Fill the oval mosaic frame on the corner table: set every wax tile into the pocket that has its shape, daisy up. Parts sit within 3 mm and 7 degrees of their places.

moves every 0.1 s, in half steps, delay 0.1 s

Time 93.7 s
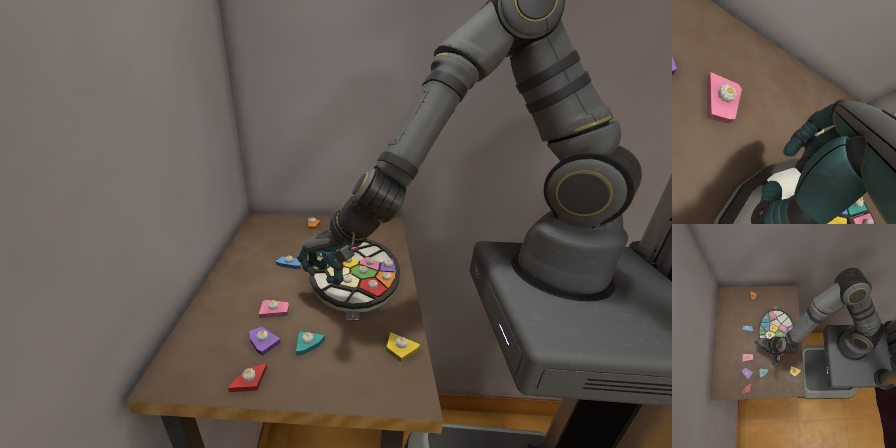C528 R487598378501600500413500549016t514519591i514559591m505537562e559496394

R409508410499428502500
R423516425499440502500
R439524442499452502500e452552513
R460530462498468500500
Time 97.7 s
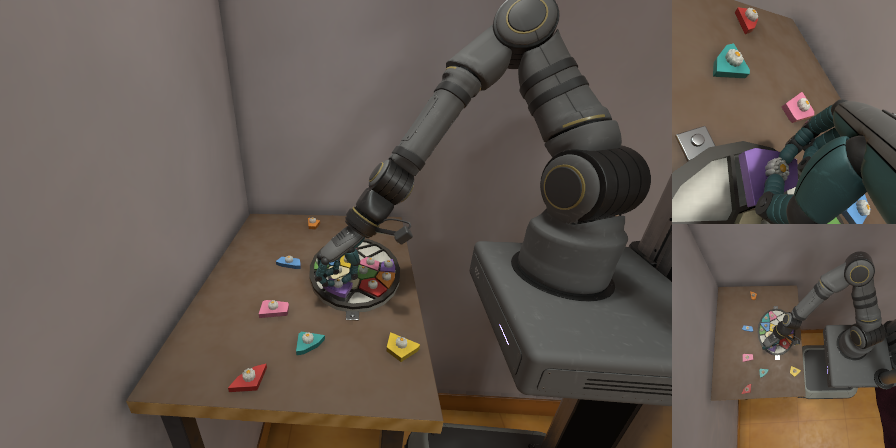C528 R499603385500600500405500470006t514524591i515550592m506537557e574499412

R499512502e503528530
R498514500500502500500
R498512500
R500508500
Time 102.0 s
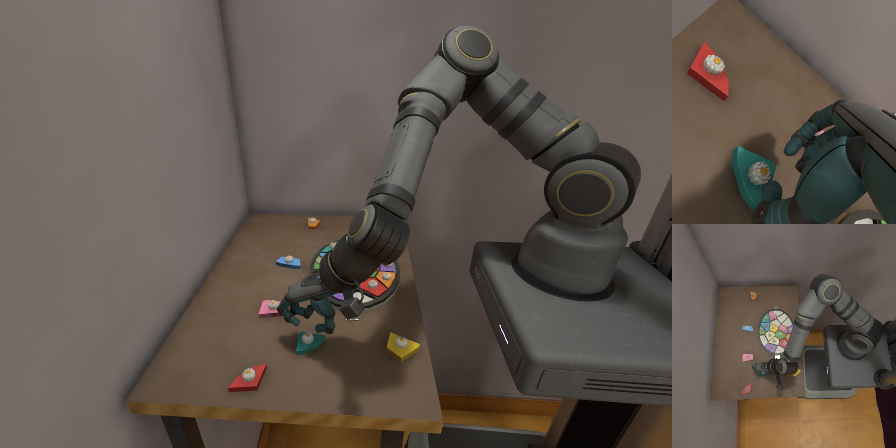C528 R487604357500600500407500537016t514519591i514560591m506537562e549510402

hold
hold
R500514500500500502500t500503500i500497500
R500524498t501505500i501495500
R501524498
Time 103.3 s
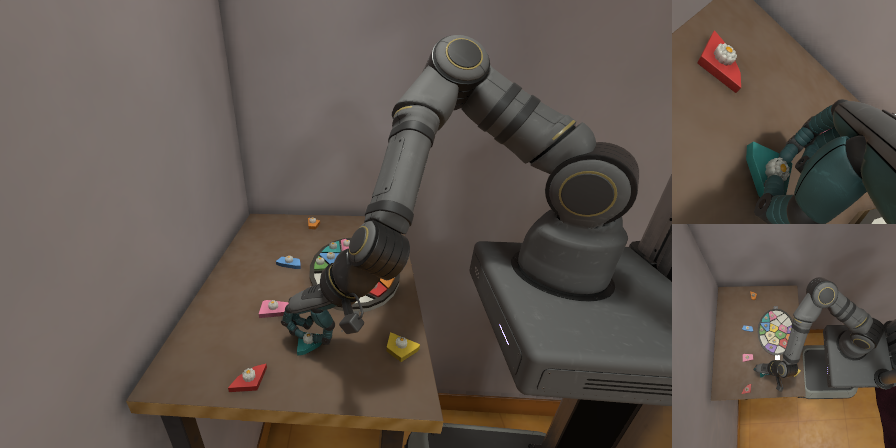C528 R487608356499600500407499538007t514524590i515551592m506537561e546512401

R524456525500514500500m500500497e536468512
R544452547500524500500t500502500e553458516
R560460566500534500500
R577476583500544500500
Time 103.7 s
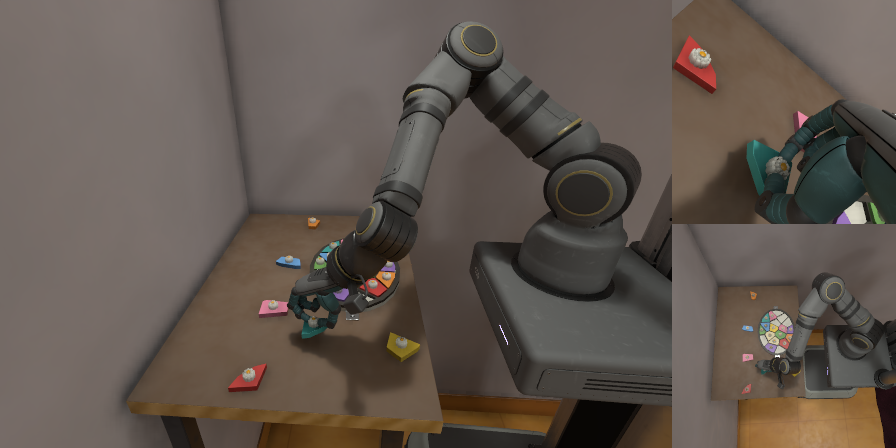C528 R490601360499600500410499545006t515525590i515550592m506537558e552508403

R582492590500548498500
R576504581500544498500e552474513
R560512566500534498500
R541522544500524500500
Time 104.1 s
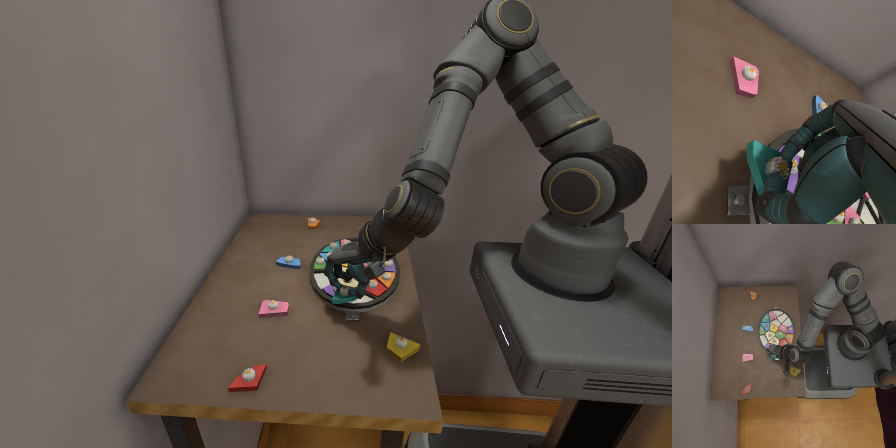C528 R504599375499600500426500567006t515525591i515550592m506537558e563500406

R522528526500514500500
R511522510
hold
R500502502
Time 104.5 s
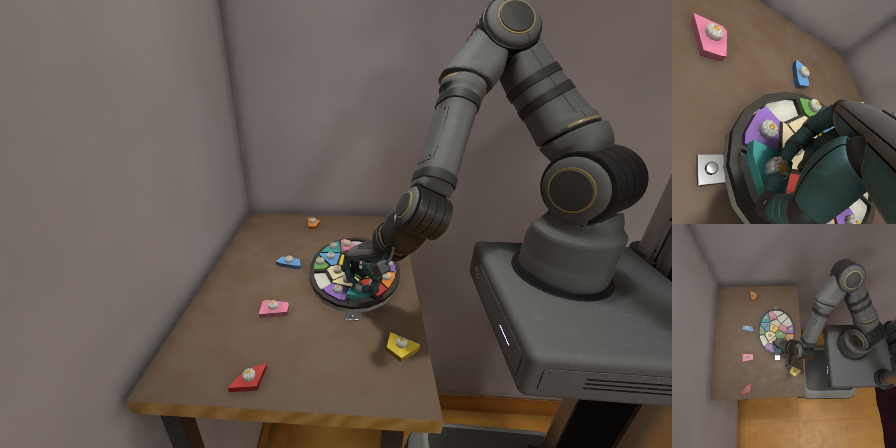C528 R510603381499600500434500575006t515525591i515550592m506537558e564501407

hold
hold
R499504502500504498500
R499508502499506496500
R499512502
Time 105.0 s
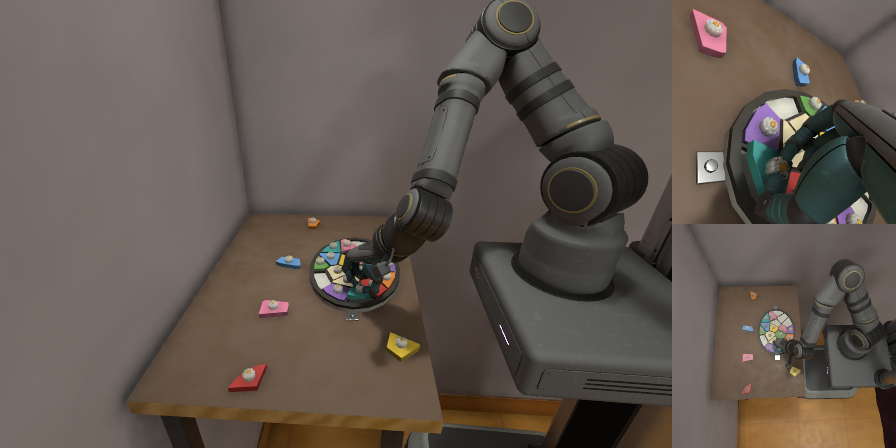C528 R510603381500600500434500576006t515525591i515550592m506537558e563501407

R500514502
R500514502
R500512500
hold
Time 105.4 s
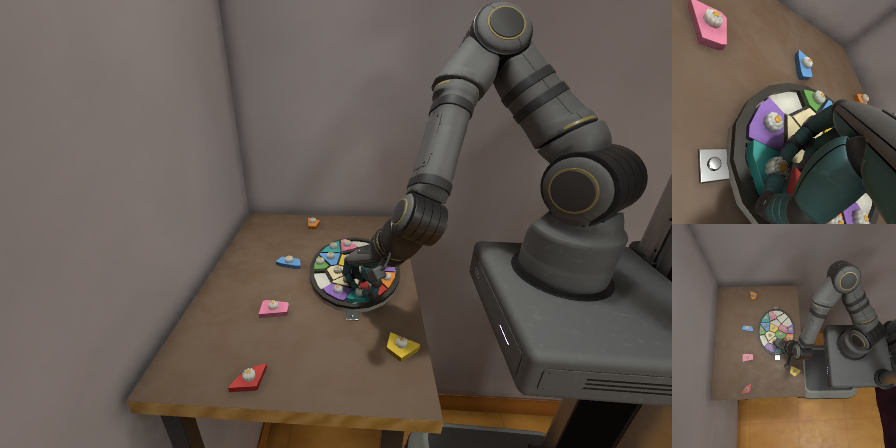C528 R510606382501600499436501577006t515525591i515550592m506537558e562503408

hold
hold
R500502502i500498499
Rt500501500i500499500
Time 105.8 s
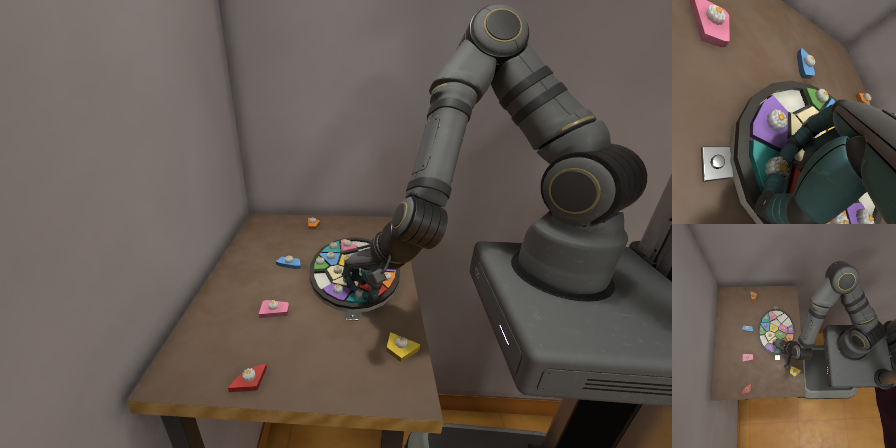C528 R510607382501600500436501576006t515525591i515550592m506537558e561503408

Rt500499500i500501500
R498498500t500498500
R498492500t500498500i500502500
R500484498t500497500i500503500
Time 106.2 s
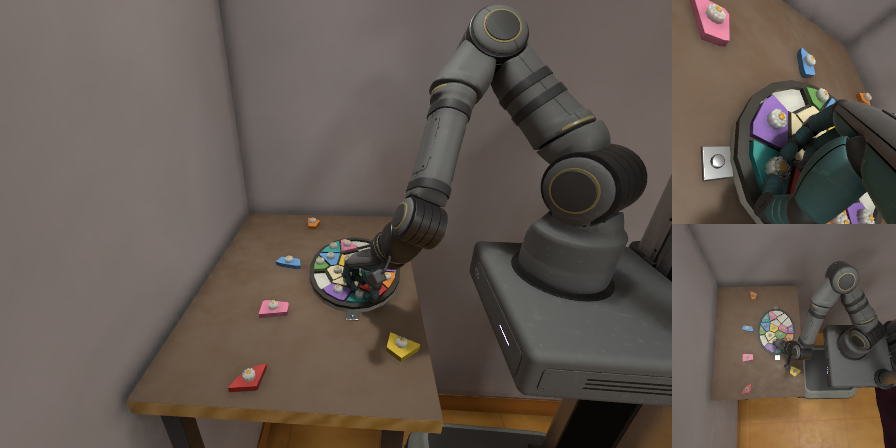C528 R510607382501600500436501576008t515523591i515552592m506537558e561503408

R506466490500502500500t499494500i499507499m500500501e521480493
R515454476500506500500t499496500i499507500m500500503e523474484
R528458451500512500500t499498500m500500504e506478474
R539472427500516500500e481490463
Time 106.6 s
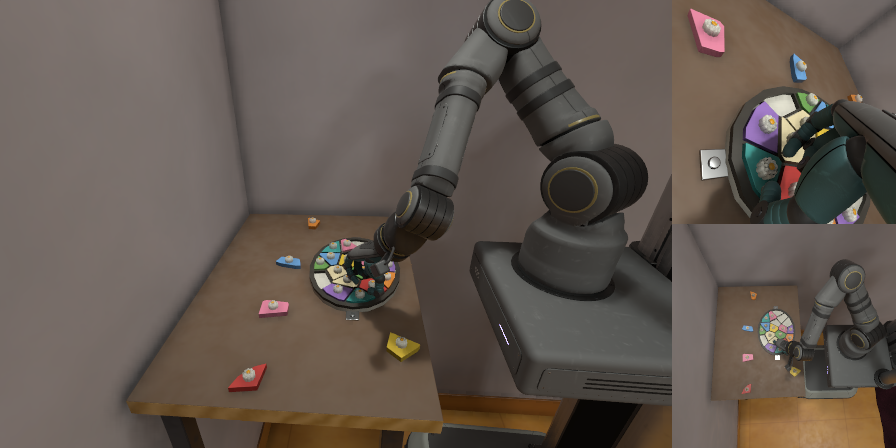C528 R512600378501600499438501579017t514518591i514559592m506537560e564499405

R546490405500520500500e450504454
R551502400502522500500e432516446
R545514410502520500500m500500501e428526445
R537524428500516500500
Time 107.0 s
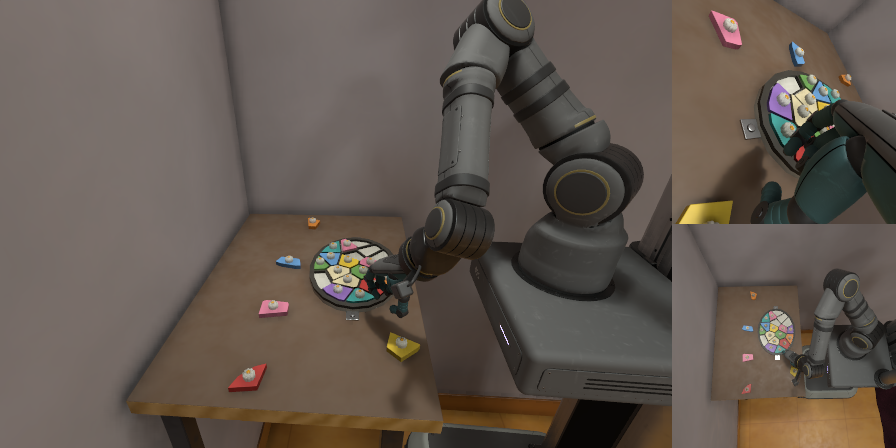C528 R521599361500600500449500586017t514518591i514560592m506537562e554501396

R524530453500510500500
R514532472500506500500
R506522488
hold
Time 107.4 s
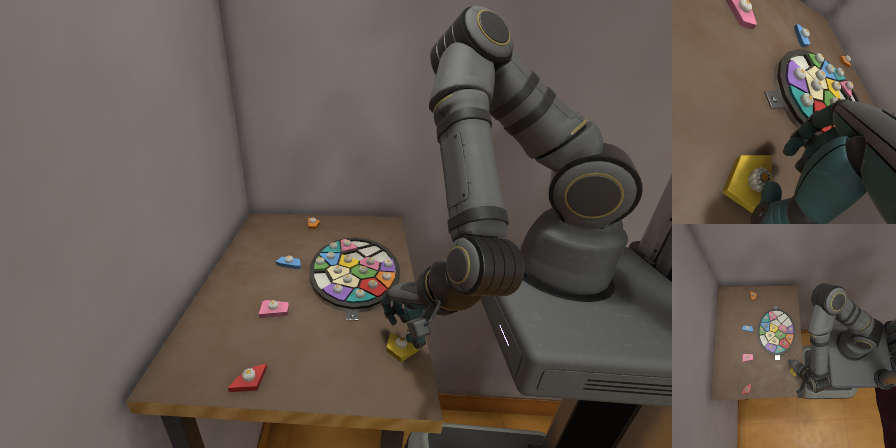C528 R524604354500600501453500588017t514518591i514560592m506537562e547505391

hold
R500500502
hold
R500502500t501503500i500497500
R500514500t501505500i500495500
R500526498i500495500
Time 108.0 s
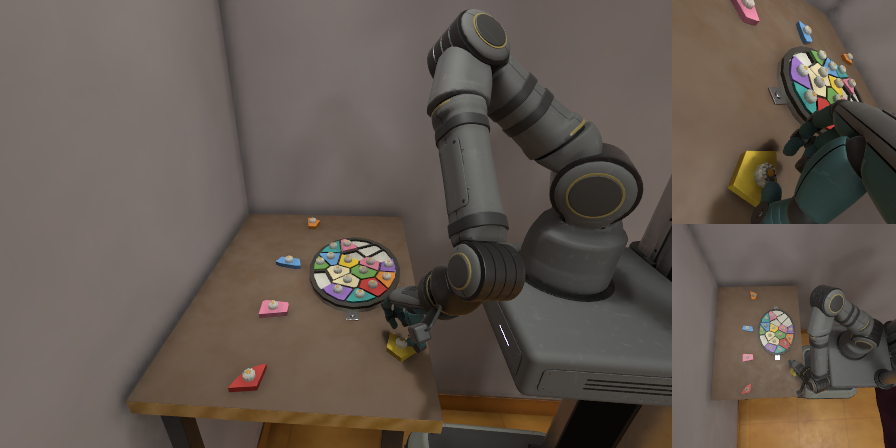C528 R525605354500600500453500588015t514520591i514558592m506537562e546506389

R498524499t500504500i500495500
Ri501495500
R500502502498502500500i501495500
Rt500502500i501495500
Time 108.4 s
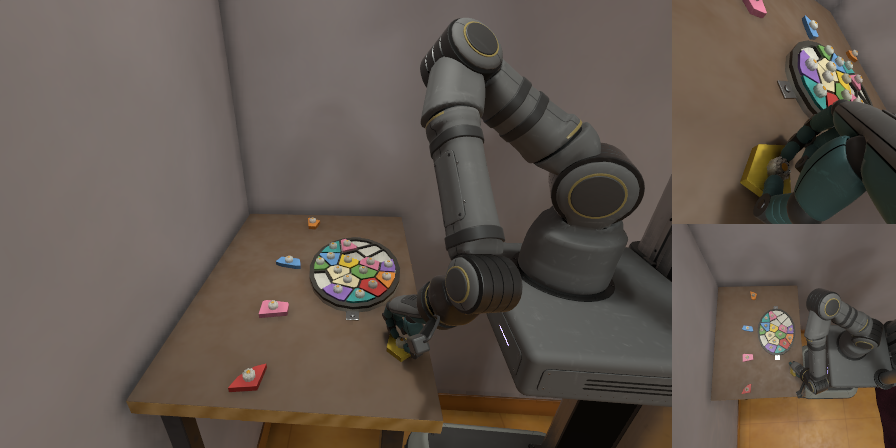C528 R524609353500600500453500588008t515524591i515553592m506537562e543508388

Rt500499499i500499499
R498498500t500501498i500499498m500500498
R498490500t500502498i500497498m500500497
R497480503500498500500t500503499
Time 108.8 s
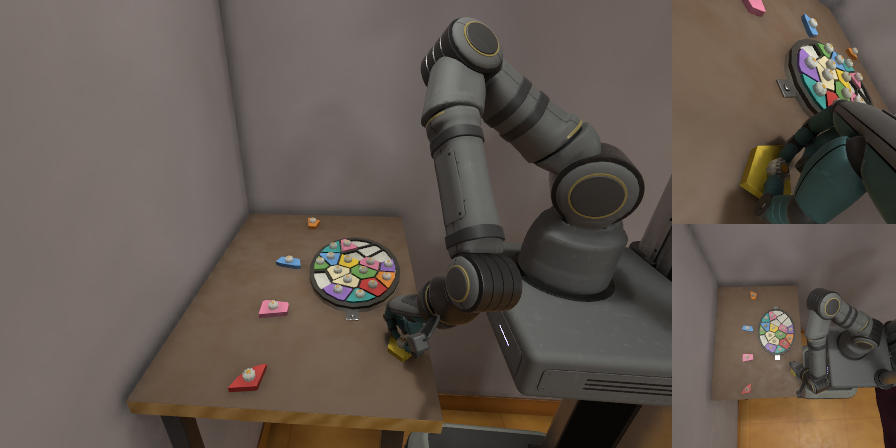C528 R525609353500600500454500589007t514523590i515551592m506537562e544508389

R493466514500492500500m500500497
R486456530500484500500
R464454558500470500500e574456555
R443460583500456500500e592460569
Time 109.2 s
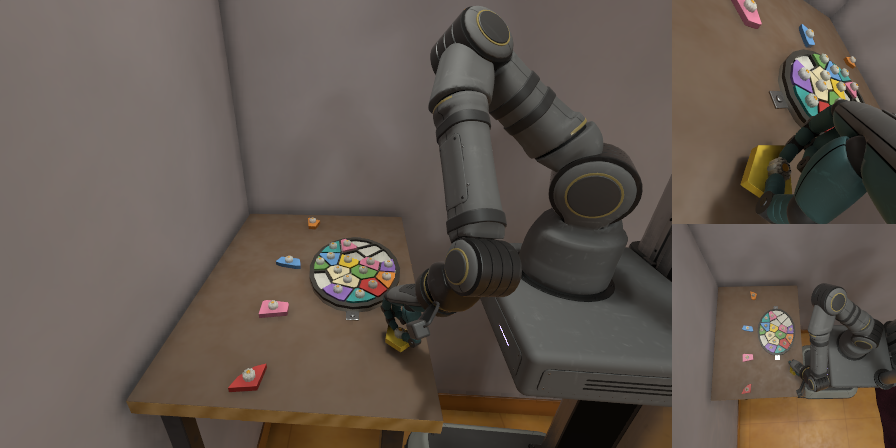C528 R523604355500600500450500587006t514525590i515550592m506537558e549504391

R428474607500442500500
R425488620500434500500
R438496631500430502500
R460498639500428502500e613492552
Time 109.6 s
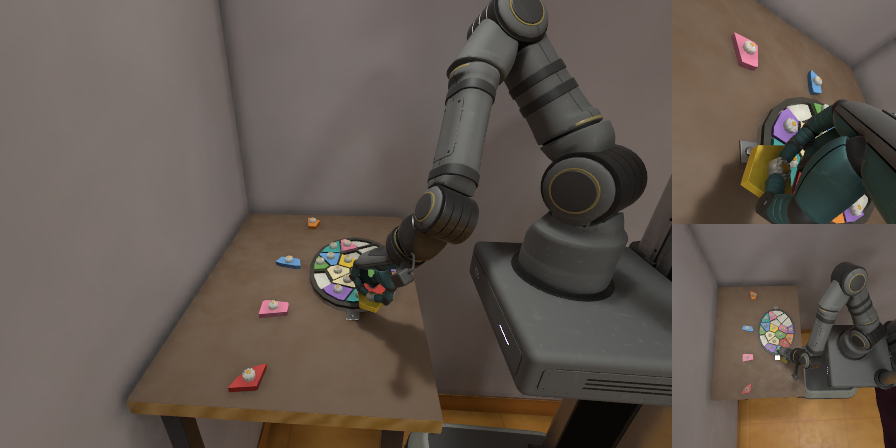C528 R510598375501600499422501562006t514525590i515550592m506537558e571497407

R495498639500426502500e619492536
R527500633500428502500
R553502621500430502500
R568502607500434502500
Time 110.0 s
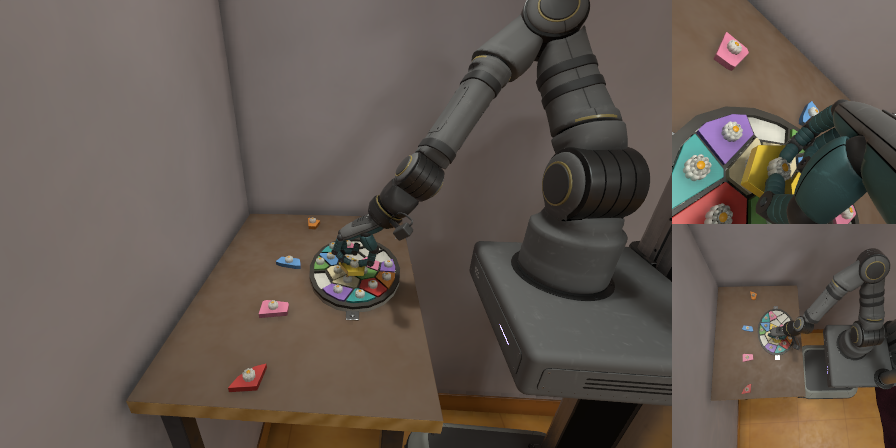C528 R508598396500600500404500527006t514525590i515550592m506537558e586496411

R571506584500444500500
R566512563500458500500
R542522540500472500500
R522528524500484498500
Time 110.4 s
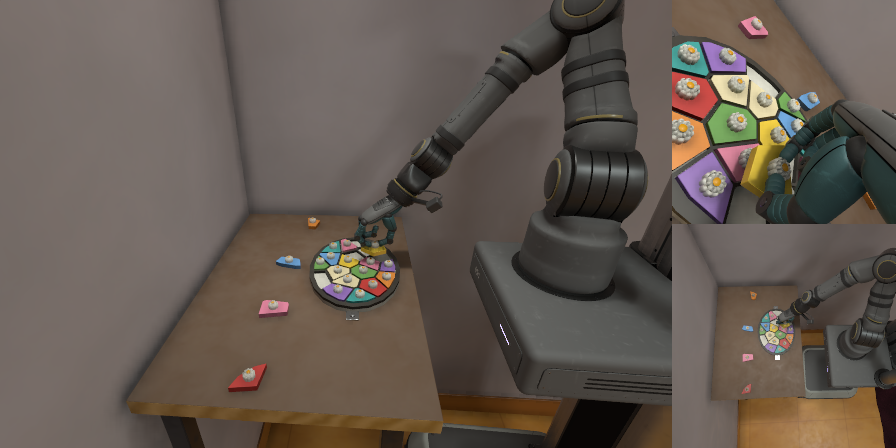C528 R522600414499600500401499489006t514525590i515550592m506537558e598494409

R505522511500492498500
hold
hold
hold
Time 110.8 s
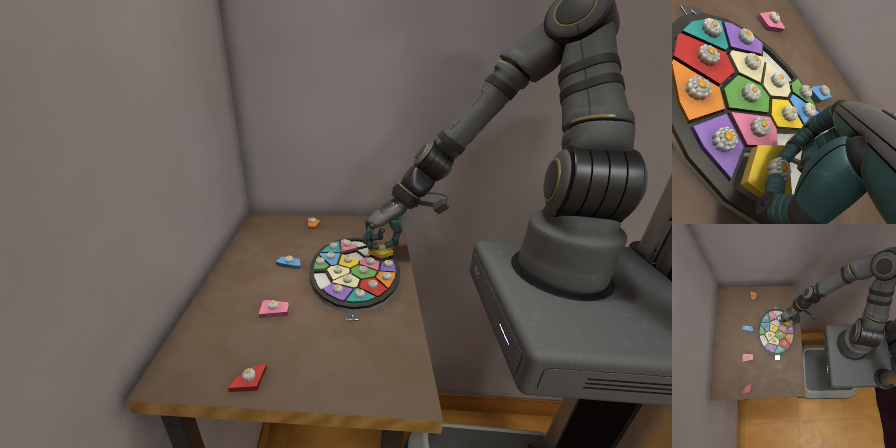C528 R523603416500600500401500483006t514525590i515550592m506537558e597496412

R498504500500502500500
R498508500500504500500
R498512499
R498514499
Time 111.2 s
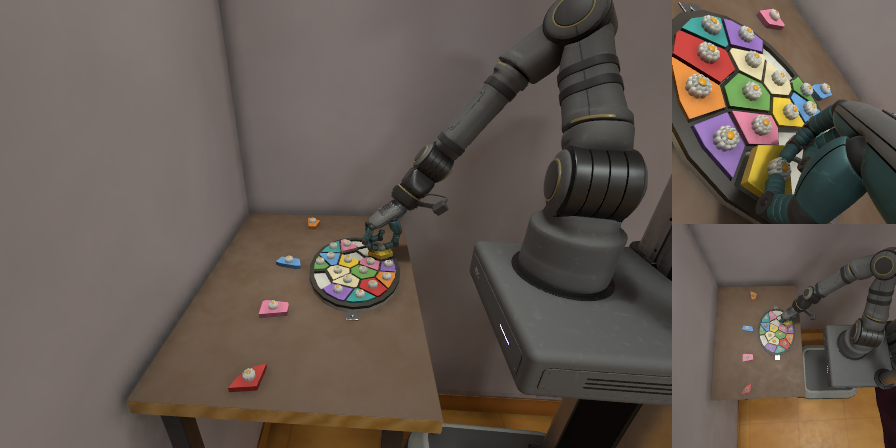C528 R523604416500600500401500485006t514525590i515550592m506537558e598497413

R498514500
R498512500
R498508500
R500504500
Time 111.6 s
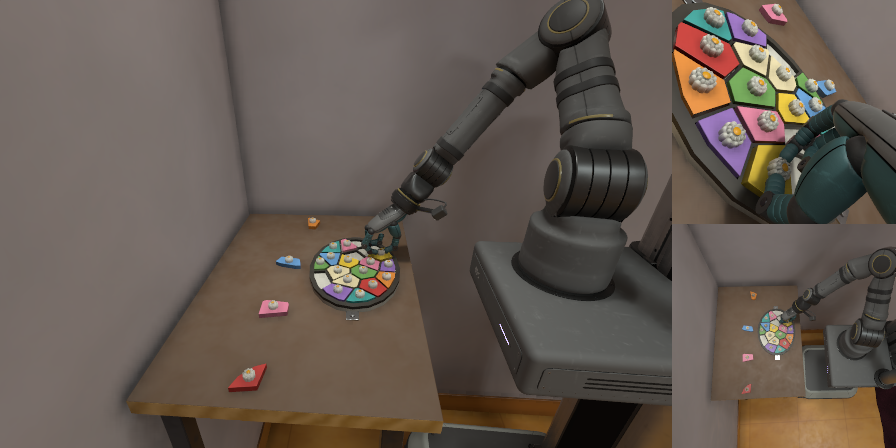C528 R523606416500600500401500485006t514525590i515550592m506537558e598499415

hold
hold
hold
R498502500t501501500
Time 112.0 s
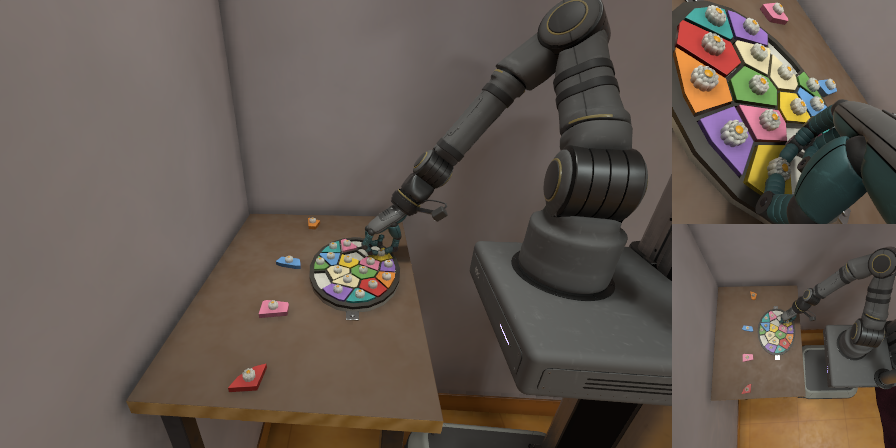C528 R523607416500600500401500485006t514525590i515550592m506537558e598500416

Rt500501500i500499500
Rt500499500i500501500
R498498500i500502500
R498492500t500497500i500502500
R498484499t499497500i499503500
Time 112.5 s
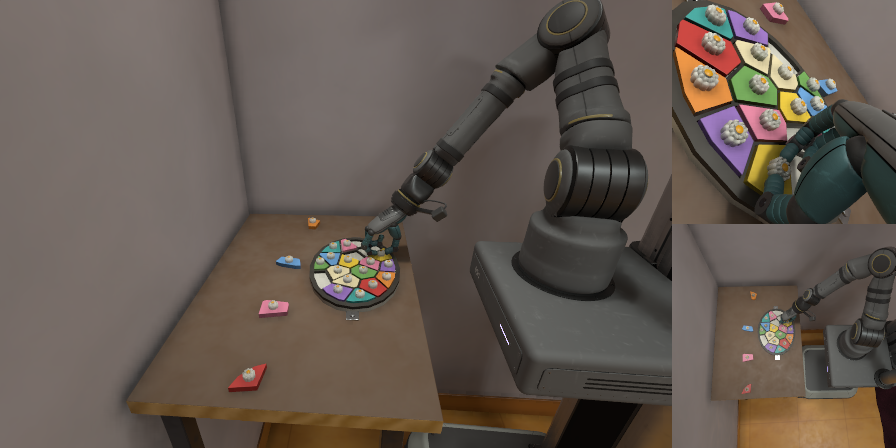C528 R523607416500600500401500485008t515524591i515552592m506537558e598499416

R491466490500498500500t499494501i499507500m500500501
R480454476500496500500t499496500i499507500m500500502
R462458453500490500500t500498500m500500503
R447472430500486500500m500500503
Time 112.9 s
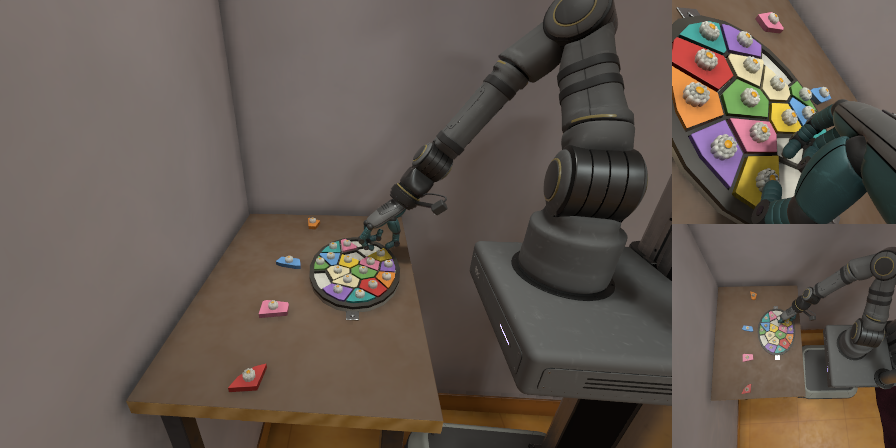C528 R521601414500600500401500483016t514518591i514559592m506537559e595494409

R430486411500482500500
R421494399500480500500
R415498390500480500500m500500501
R415500388500478500500
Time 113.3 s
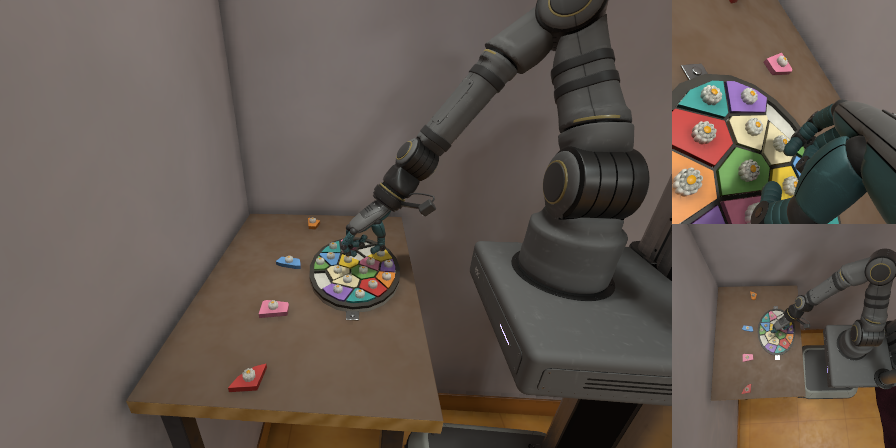C528 R509598397500600501404500472017t514519591i514560592m506537562e583493406

R415500388500478500500
R416500386498478500500
R416500386498478500500
R416500384499478502500
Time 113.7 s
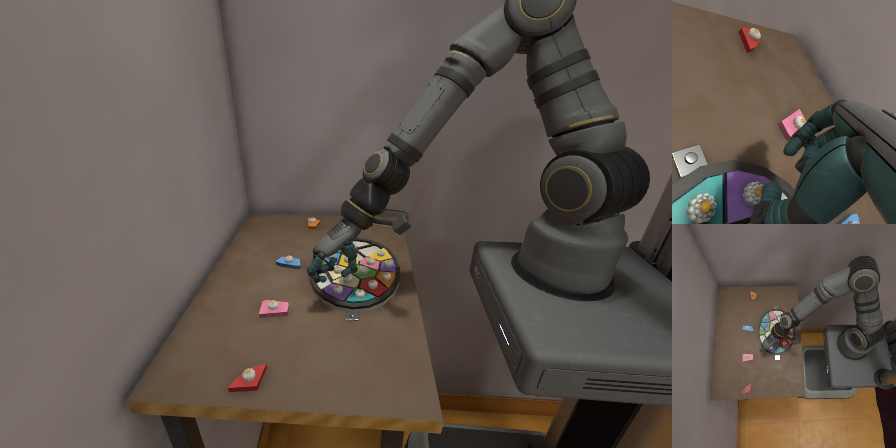C528 R496598380501600500408501462017t514519591i514560592m506537562e571494401

R414498384500478502500
R416498386500478502500e425520415
R419500389500478500500e431526415
R424506394500480500500
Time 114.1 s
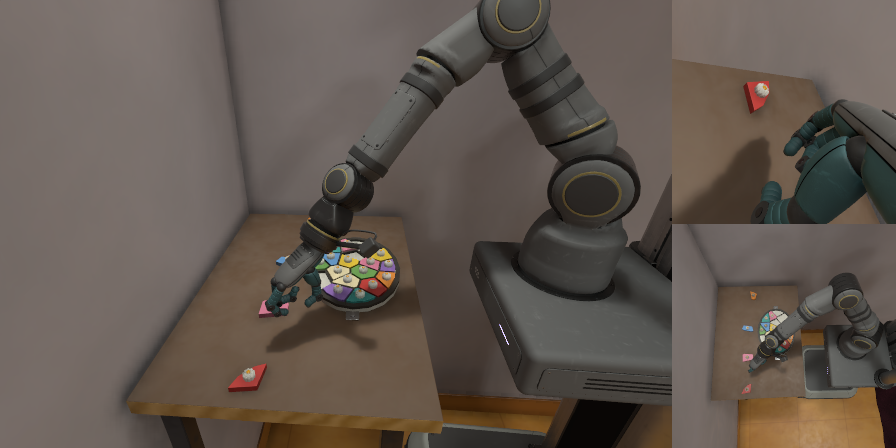C528 R481598360500600500414500450017t514519591i514560592m506537562e556497388

R437514412500484502500
R451522429500488502500
R467528454500492502500
R482532473
